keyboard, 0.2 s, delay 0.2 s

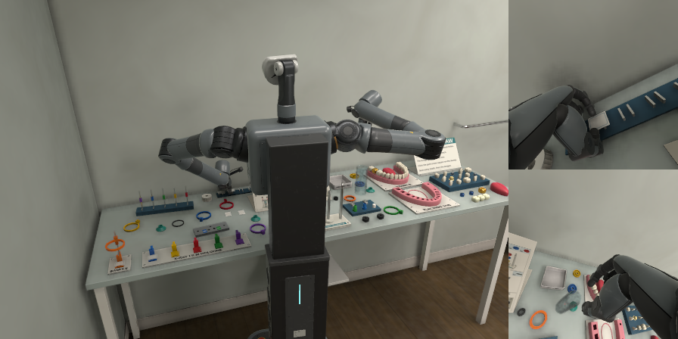R 485 572 1672, -1 100 0, 22 0 98, 17, tips 17 23 124, 26 69 125, 6 44 75, -13 40 67. L -175 890 1775, 17 98 8, 36 2 -93, 12, tips 17 -26 107, 26 -65 110, 6 -44 67, -13 -42 60. Base. Camera 1754, -2 40 92, 100 4 0

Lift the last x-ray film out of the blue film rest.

R> x1 L> x3 index 0 -4 3 middle 0 0 1 ring 0 0 1
